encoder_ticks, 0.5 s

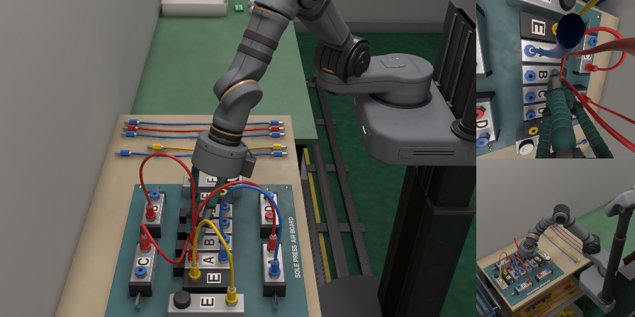R joints -8 -39 33 111 -5 14 -96, 533 365 68, 27 28 -92, 57 72 39, 18. Torso joints 863. Base. Camera 453 1197 853, 0 -81 -59, -100 0 1
1952,1606,2428,3316,1991,2207,957,18,863,0,0,2048

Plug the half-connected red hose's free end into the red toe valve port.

1939,1619,2396,3348,1966,2198,998,31,863,0,0,2048
